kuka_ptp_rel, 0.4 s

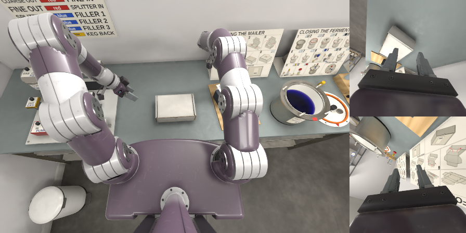R joints -5 61 9 58 119 -66 -102, 619 -320 254, 11 -80 -60, 66 51 -55, 46. L joints 20 28 23 105 46 37 -120, 417 217 211, 8 -43 -90, 87 47 -15, 50. Torso joints 814. Base. Head 0 66. Camera 4 0 866, 40 0 -91, 0 -100 0

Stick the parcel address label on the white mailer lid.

R: PTP_REL {A1 0.88, A2 3.90, A3 -4.46, A4 -6.33, A5 13.64, A6 -12.47, A7 -0.71}
